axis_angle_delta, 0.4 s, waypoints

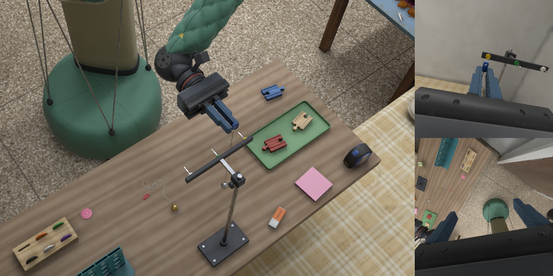R 792 64 579, 0 0 -100, 0 -100 0, 110. L 715 567 362, 71 71 0, 71 -71 0, 9. Camera 1319 545 1312, -51 -2 -86, -13 99 5

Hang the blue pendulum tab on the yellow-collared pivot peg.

right position: 0.0 0.0 0.0
left position: 0.4 0.2 0.2; gripper: 0.0
